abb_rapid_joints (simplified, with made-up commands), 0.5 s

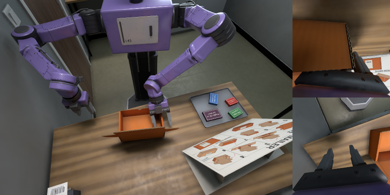R joints 102 63 76 110 -54 -102 73, 477 -273 976, 0 0 -100, -9 100 0, 50. L joints 110 13 43 112 -106 -75 135, 513 95 870, 61 18 -77, -5 98 18, 68. Torso joints 771. Base. Camera 839 37 1579, -57 -2 -82, 3 100 -5
T_ROB_R: MoveAbsJ [102.1,63.5,75.8,110.4,-54.4,-102.3,72.9], v10, fine, tool0;
T_ROB_R: g_MoveTo 50.2;
T_ROB_L: MoveAbsJ [110.5,13.4,43.0,112.3,-106.4,-75.3,134.7], v10, fine, tool0;
T_ROB_L: g_MoveTo 68.1;
Set_torso [770.8];
Set_base [0.0,0.0,0.0];

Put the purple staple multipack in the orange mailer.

T_ROB_R: MoveAbsJ [102.0,63.4,75.8,110.3,-54.5,-102.3,72.9], v10, fine, tool0;
T_ROB_L: MoveAbsJ [119.2,18.4,47.1,115.5,-94.5,-73.9,124.4], v150, fine, tool0;
